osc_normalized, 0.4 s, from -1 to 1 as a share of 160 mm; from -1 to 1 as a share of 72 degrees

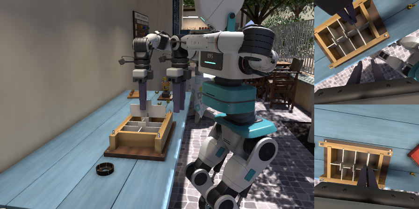R 506 65 123, 0 0 -100, -49 -87 0, 3. L 383 171 132, 0 0 -100, -77 -64 -1, 33. Base. Camera 755 1020 403, -30 -92 -26, -95 31 -1

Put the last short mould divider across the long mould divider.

[-0.001, 0.001, -0.140, 0.000, 0.000, 0.000, 1.00, 0.000, 0.000, 0.000, 0.000, 0.000, 0.000, 0.48, 0.000, 0.000, 0.000]
